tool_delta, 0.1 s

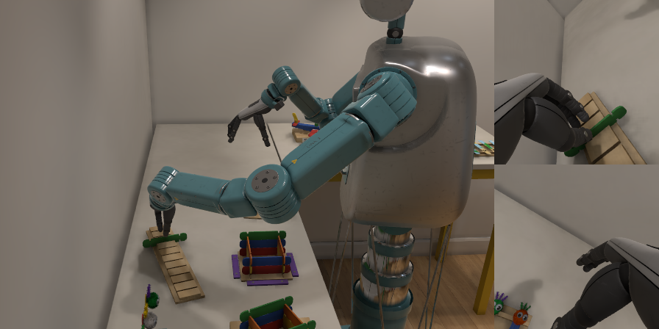R 17 556 1464, 0 100 0, -96 0 28, 96, tips 15 -12 123, 21 106 124, 4 106 125. L -203 692 1154, -3 100 8, 36 8 -93, 9, tips 15 -35 125, 24 -59 126, 6 -59 125. Base. Camera 1508, 1 40 92, 100 -2 0

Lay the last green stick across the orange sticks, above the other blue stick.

R500500500 L499501514500500500501t499500500i500500500m500500500
